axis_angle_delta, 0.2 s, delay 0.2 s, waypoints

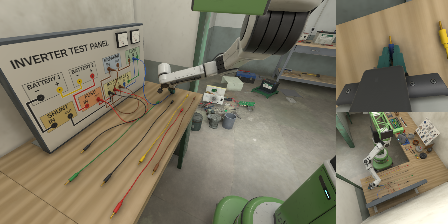R 729 -433 19, -6 -57 -82, -100 10 0, 10. Base. Camera 388 475 518, 31 -76 -57, -91 -41 5

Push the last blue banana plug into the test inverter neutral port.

position: 2.8 3.2 6.9; rotation: -0.01 0.00 1.00 17.0; gripper: 0.0
base: 0.0 0.0 0.0
